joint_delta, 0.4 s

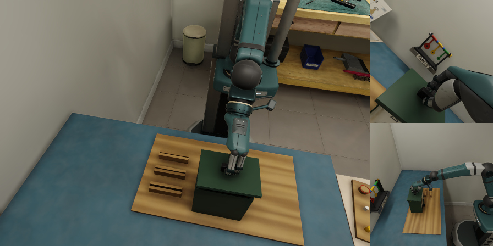R joints 4 17 90 20 -4, 709 -36 227, 26 -6 -96, 97 -2 26, 9, tips 15 34 124, 24 57 125, 6 58 125. Torso joints 528. Base. Camera 1033 -119 757, -64 -9 -76, -17 99 3

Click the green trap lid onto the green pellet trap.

R505503498497496491t502519493i498491497m499492496 B500500500
